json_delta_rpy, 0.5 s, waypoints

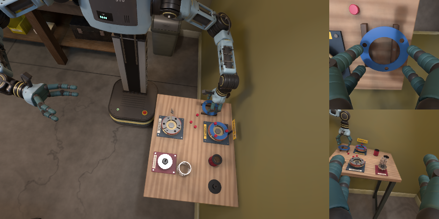R 531 -101 307, 15 99 -7, 95 -12 29, 112, tips 19 -66 131, 19 66 131, -19 66 131, -19 -66 131. L 320 533 58, 0 0 -100, -100 -1 0, 63, tips 19 41 131, 19 -38 132, -19 -38 132, -19 38 132. Base. Camera 803 239 906, -44 4 -90, -10 99 9

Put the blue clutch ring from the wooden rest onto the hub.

{"right": {"position": {"x": 0.1, "y": 0.1, "z": 0.0}, "rotation": {"roll": 0.0, "pitch": -0.1, "yaw": 0.0}}, "left": {"position": {"x": -1.1, "y": 2.3, "z": -35.7}, "grip": 0.91, "thumb": {"thumb_x": 0.0, "thumb_y": 18.3, "thumb_z": -0.9}, "index": {"index_x": 0.0, "index_y": -20.9, "index_z": -0.5}, "middle": {"middle_x": 0.0, "middle_y": -20.5, "middle_z": -0.6}, "ring": {"ring_x": 0.0, "ring_y": 20.9, "ring_z": -0.6}}, "base": {"forward": 0.0, "left": 0.1, "turn_left": 0.0}}
